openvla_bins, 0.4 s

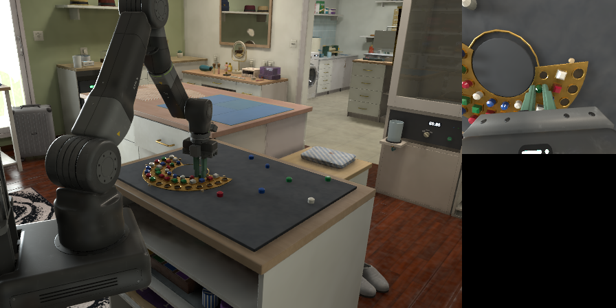R -105 69 1318, -2 94 33, 92 15 -37, 14. Base. Camera 533, 2 -94 -33

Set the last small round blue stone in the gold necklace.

128 128 128 128 128 128 66 128 128 128
